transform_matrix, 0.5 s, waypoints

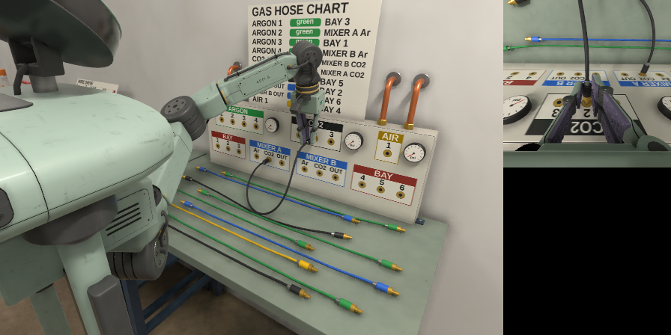R 816 -55 215, 21 0 -98, -1 100 0, 15. Base. Camera -8 -458 519, 73 55 -41, 60 -80 -1
matrix: -0.977 -0.012 0.212 0.816 -0.012 1.000 0.004 -0.055 -0.212 0.002 -0.977 0.215; gripper: 0.015
base: 0.000 0.000 0.000

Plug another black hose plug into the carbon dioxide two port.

matrix: -0.972 -0.010 0.234 0.828 -0.009 1.000 0.003 -0.056 -0.234 0.001 -0.972 0.215; gripper: 0.000
